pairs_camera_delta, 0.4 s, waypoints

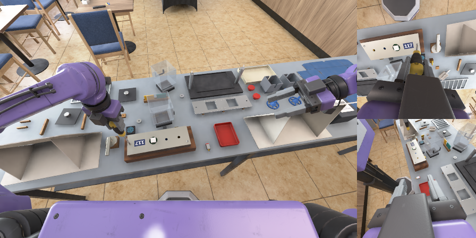R 315 -41 455, -82 31 48, 0 -84 54, 56. L -222 24 499, 0 54 84, -99 -14 9, 32. Base. Head 0 57. Camera 683, 0 -54 -84

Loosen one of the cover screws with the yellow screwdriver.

R: position x=+0 y=-1 z=+1 rotation rx=+0.0 ry=+0.3 rz=+0.0 | L: position x=-1 y=+2 z=+5 rotation rx=-0.6 ry=-33.7 rz=-52.4 grip=-10 | base forward=+0 left=+0 turn_left=+0.1 | head pan=+0.2 tilt=-0.8
